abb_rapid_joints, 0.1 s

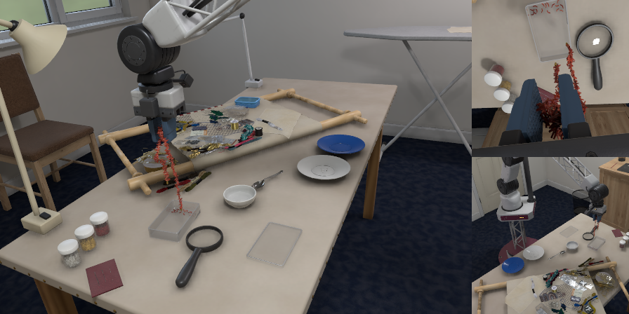R joints -46 29 15 76 0 60 84, 708 721 232, 0 0 -100, -61 -80 0, 19. Camera -68 787 540, 86 -25 -44, -31 -95 -7
MoveAbsJ [-46.4,28.5,15.4,76.0,-0.1,60.0,83.6], vmax, fine, tool0;
g_MoveTo 19.1;

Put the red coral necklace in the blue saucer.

MoveAbsJ [-46.4,27.6,14.3,75.2,-0.1,63.0,83.6], vmax, fine, tool0;
g_MoveTo 0.0;
